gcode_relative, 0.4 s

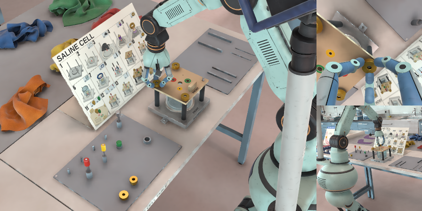R 483 -8 130, 0 0 -100, 98 19 0, 23, tips 0 -19 146, 17 9 146, -16 11 146. Base. Camera -181 870 1100, 43 -57 -70, -80 -60 -1

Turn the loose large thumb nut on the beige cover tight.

G91 G1 X0.0 Y0.0 Z0.0 A0.1 B-0.2 C-39.4 S7.7
